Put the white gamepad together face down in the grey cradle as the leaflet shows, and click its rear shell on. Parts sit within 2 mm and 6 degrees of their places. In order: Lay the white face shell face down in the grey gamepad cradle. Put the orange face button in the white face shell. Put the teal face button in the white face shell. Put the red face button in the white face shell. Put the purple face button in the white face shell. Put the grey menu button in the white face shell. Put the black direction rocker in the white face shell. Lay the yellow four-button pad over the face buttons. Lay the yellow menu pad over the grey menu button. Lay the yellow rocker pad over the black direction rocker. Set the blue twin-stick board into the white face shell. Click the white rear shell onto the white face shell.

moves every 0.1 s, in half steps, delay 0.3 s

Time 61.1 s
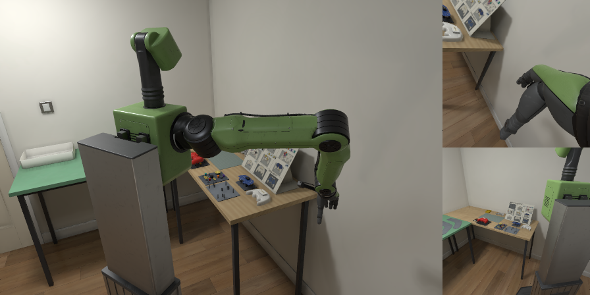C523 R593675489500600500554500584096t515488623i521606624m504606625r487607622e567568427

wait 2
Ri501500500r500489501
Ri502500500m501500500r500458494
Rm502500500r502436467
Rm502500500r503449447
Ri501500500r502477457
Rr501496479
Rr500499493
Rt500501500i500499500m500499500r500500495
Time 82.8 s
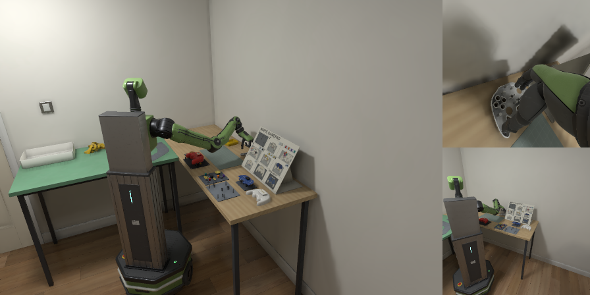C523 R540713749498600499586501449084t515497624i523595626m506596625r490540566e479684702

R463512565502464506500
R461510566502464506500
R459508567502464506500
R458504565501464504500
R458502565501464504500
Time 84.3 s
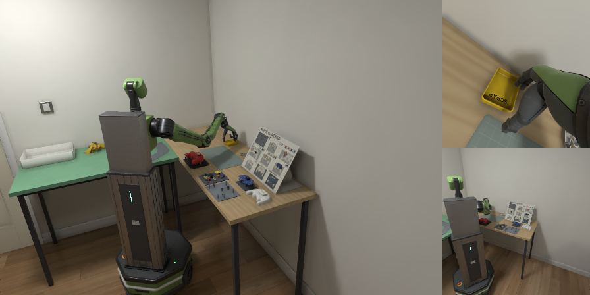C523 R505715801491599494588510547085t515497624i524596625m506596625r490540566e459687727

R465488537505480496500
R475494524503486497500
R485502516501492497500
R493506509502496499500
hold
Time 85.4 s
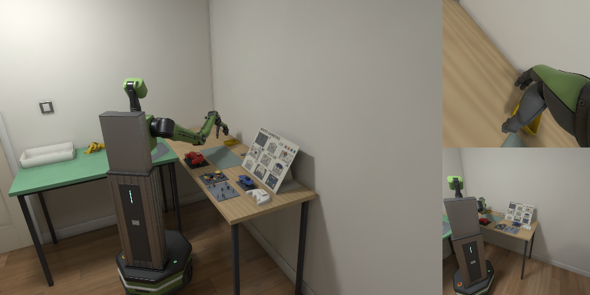C523 R492711817499600497569503572085t515497624i524596625m506596625r490540566e451686735

B497500474
R503500497 B495500459
B493500446
R501498497 B493500437
R499498498 B492501431
B492501430
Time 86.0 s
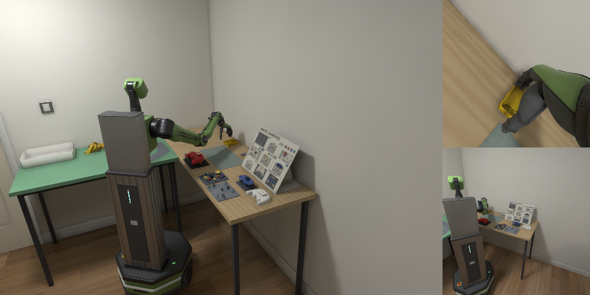C523 R502711806499600497574503567085t515497624i524596625m506596625r490540566e456686727

B492501433
R500500500 B493500440
B494500450
B496500462
R498500501 B497500477
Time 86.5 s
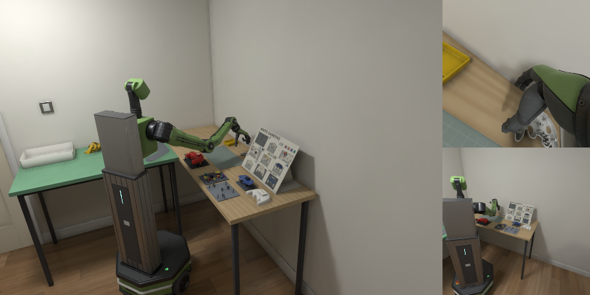C523 R530711767498600498588503548085t515497624i524596625m506596625r490540566e468686698

R499500503
R497500503
hold
hold
hold
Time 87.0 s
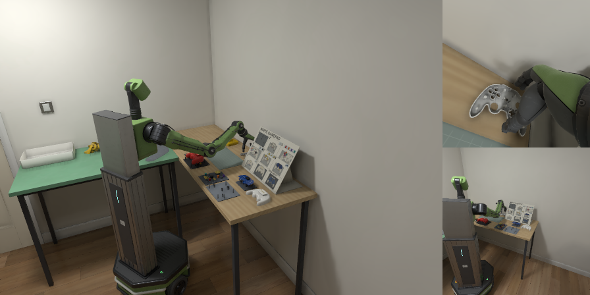C523 R543711739498600498594503535085t515497624i524596625m506596625r490540566e471686683

R509504501
R516510503
R525516504501500497500
R529524504
R520534503501498497500
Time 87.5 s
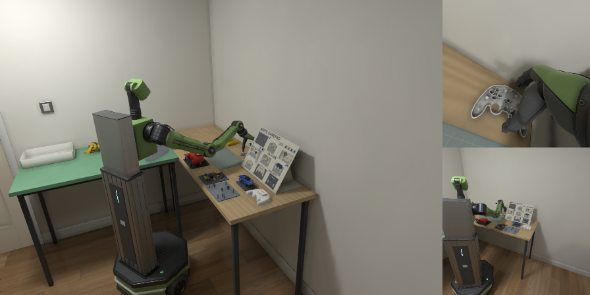C523 R543712740498600498593503535085t515497624i524596625m506596625r490540566e471686684

R510540503501498497500
R503536501501500497500
R503526501
R501520502500500500500
R501514502m501502500
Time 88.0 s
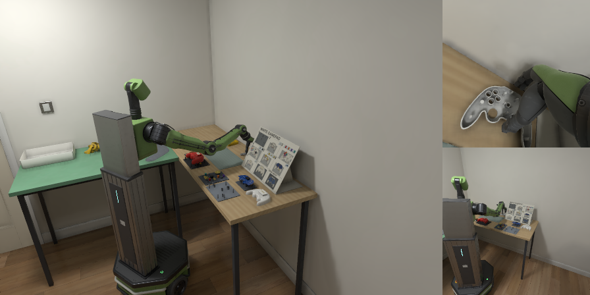C523 R548719741499600499593501536084t515497624i524596625m506595626r490540566e472684684

hold
hold
Rm500502499
hold
Rt500504500i500496500m500498499
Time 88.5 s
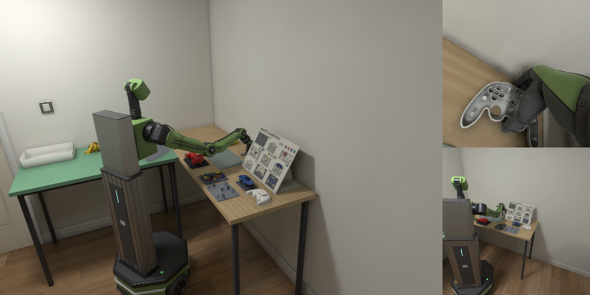C523 R549724741500600500593500536084t515497624i524596625m506596626r490540566e471686684

Rt500505500i500495500m500495500
Rt500505500i500495500m500495500
Rt500505500i500495500m500495500
Rt500505500i500495500m500495500
Rt500505500i500495500m500495500
Rt500499500i500495500m500499500
Rt500499500i500495500m500501500
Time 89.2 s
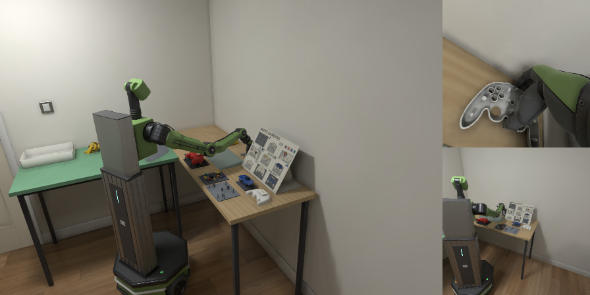C523 R549724741500600500593500536071t515504624i524590625m506589625r490540566e471685684

Rt500505500i500498500m500498500
Rt501517500i499496500m500493499r500500498
Rt501525499i499492500m500489499r500500497
Rt501525498i499489500m500488499r500500497
Ri499487499m500487498r500500497
Rr500500497
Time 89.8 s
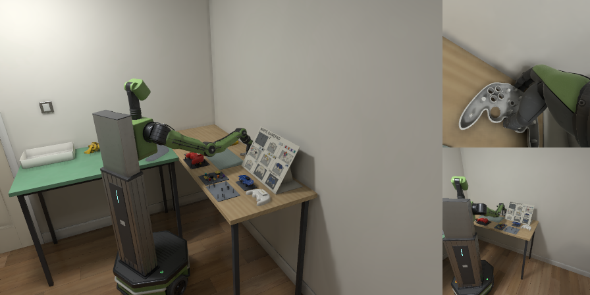C523 R549724741500600500593500536066t515505624i524586625m506587625r490540566e471685684

Rr500500497
Rt501523497r500500497
hold
R500498500r500501497
R500488500
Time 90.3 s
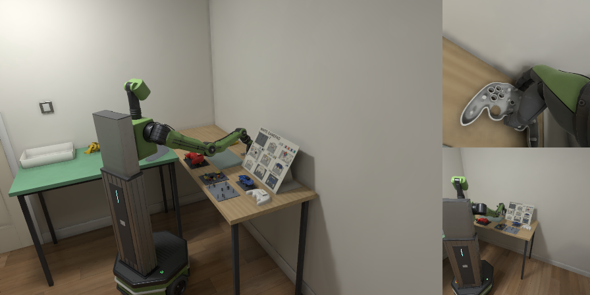C523 R549724741500600500593500536062t515508625i523584625m507586625r490540561e471685684

R497476499
R489464498r500501499
R475458496500502500500
R452456492
R431460487501502502500
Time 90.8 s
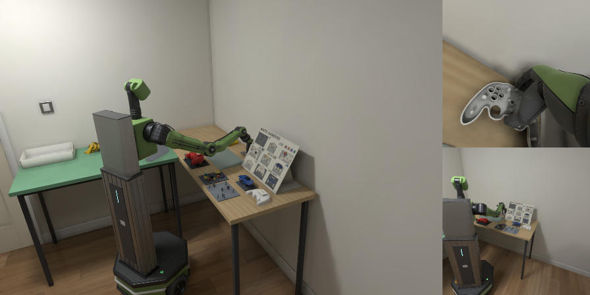C523 R548720741500600500593500536062t516509625i523584625m507586625r490541557e471685684

R416464487
R409466485500498504500
R412468486500496504500
R420472487501494502500
R434478490501494502500
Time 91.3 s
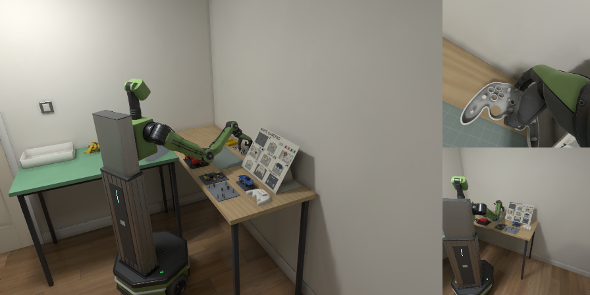C523 R532709738500600501594500535062t516509625i523584625m507586625r490542556e467694680

R449482494499494503500
R463486497499494503500t500522497r500501499
R473492497
R487496499
hold
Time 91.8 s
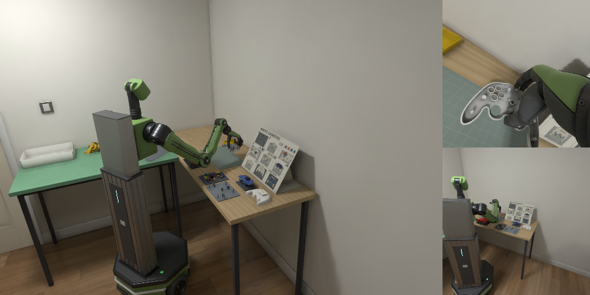C523 R515703735499600501592501539062t516509625i523584625m507586625r490542556e461701677

hold
hold
hold
B495500505
B487500515
B478499526
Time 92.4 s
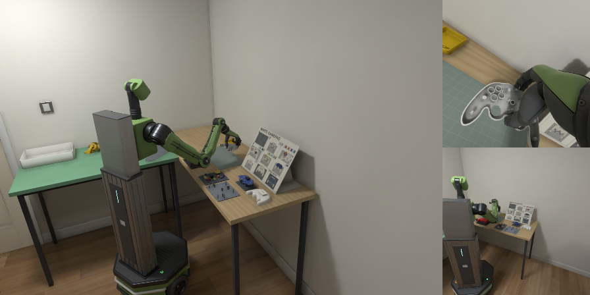C523 R511702735498600501591501541062t515508624i523584625m507586625r490543556e460702678

R495496498 B470499536
R496498500500498500500 B462499544
B455498553
R499498498 B449497562
R498496501 B443496568
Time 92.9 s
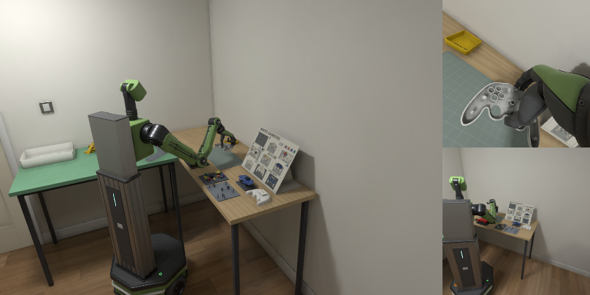C523 R500702739498600500588502547062t515509624i523584625m507586625r490543556e454702678

B439496571
B437496574
B435495577
B434495579
B436495576
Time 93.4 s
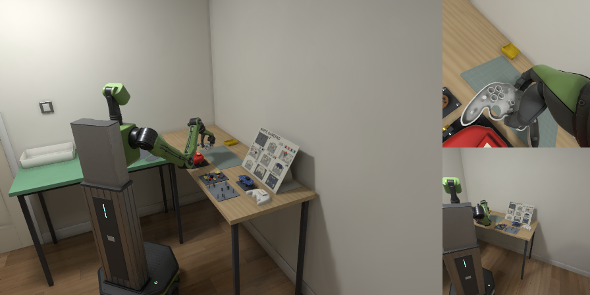C523 R462702744498600500574502568062t515508624i523584625m507586625r490543556e431702674

B438496573
B441496569
B445496564
B451497558
B458497549
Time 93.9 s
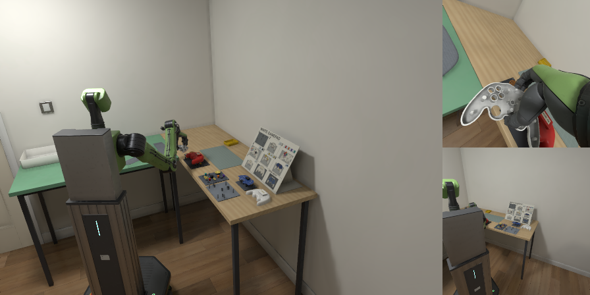C523 R415702738498600499551502586062t515508624i523584625m507586625r490543556e407702662

R501502502 B465498541
R501502502 B473498531
B481499521
R501502502 B490499511
R501502502500500500500 B498499501
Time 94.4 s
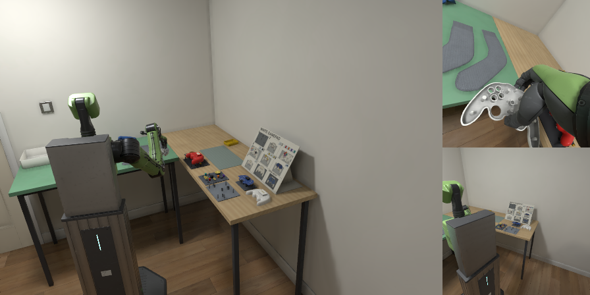C523 R384702725499600499531502595062t515508624i523584625m507586625r490543556e392702649

B501499492
B501499484
B500499474
R503498497 B500499463
B500499453
